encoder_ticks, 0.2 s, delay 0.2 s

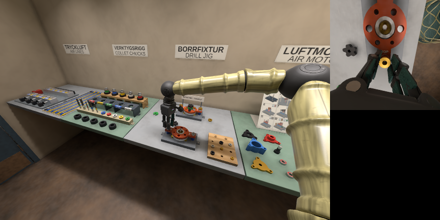R joints 120 31 65 105 -67 -77 -165, 702 -49 95, 0 0 -100, -77 63 0, 27. Torso joints 504. Base. Head -2 31. Camera 140 -4 536, 86 -4 -51, -4 -100 0
3409,2404,2792,3246,1282,1177,171,27,504,0,0,2048,2021,2399

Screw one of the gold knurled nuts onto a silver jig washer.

3426,2397,2767,3246,1296,1196,395,21,504,0,0,2048,2022,2399
